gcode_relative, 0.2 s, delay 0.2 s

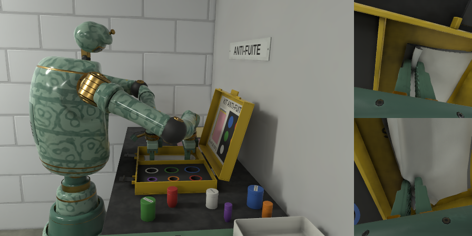R 484 -178 848, 7 18 -98, 32 93 19, 8. L 328 -122 850, 7 20 -98, 32 92 21, 8. Base. Camera -108 -1234 1328, 44 87 -22, 89 -45 2

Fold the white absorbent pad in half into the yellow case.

T1 G91 G1 X-0.4 Y-1.5 Z1.8 A-0.5 B0.2 C0.0 S24.4
T2 G91 G1 X-0.2 Y-1.6 Z1.4 A-0.9 B0.5 C0.0 S24.4
